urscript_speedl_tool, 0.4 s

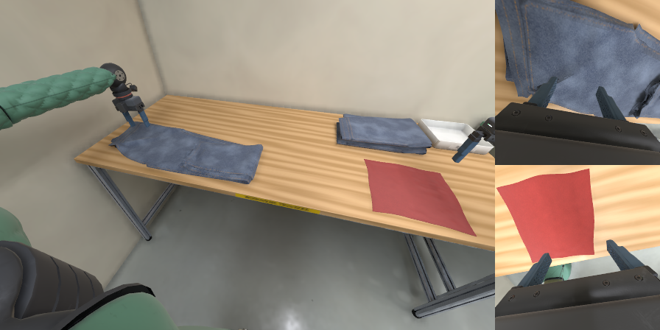R 668 353 404, 0 100 -1, 97 -1 -25, 105. L -495 440 763, 12 99 -3, 96 -13 -25, 75. Base. Head 20 42. Camera 1337, 0 67 74, 100 0 0

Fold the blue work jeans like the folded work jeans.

speedl(in_tool([0.000, 0.000, 0.000, 0.00, 0.00, 0.00]), a=5) # right
rq_move(12) # right
speedl(in_tool([0.049, -0.214, 0.041, 0.22, -0.01, 0.00]), a=5) # left
rq_move(82) # left
set_base([0.000, 0.000, 0.000])
set_head([0.00, 0.00])
